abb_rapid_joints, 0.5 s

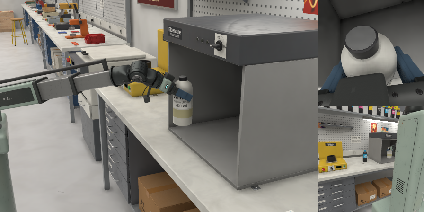R joints 38 103 146 146 36 -53 -41, 849 -487 222, 86 -7 -50, -8 -100 0, 84. Camera 219 -1787 662, 35 88 -32, 93 -37 -1
MoveAbsJ [37.6,103.2,145.9,145.9,35.8,-53.5,-41.0], vmax, fine, tool0;
g_MoveTo 83.7;

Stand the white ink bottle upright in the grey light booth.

MoveAbsJ [36.5,98.8,210.1,210.1,31.7,-46.0,-36.8], vmax, fine, tool0;
g_MoveTo 73.9;
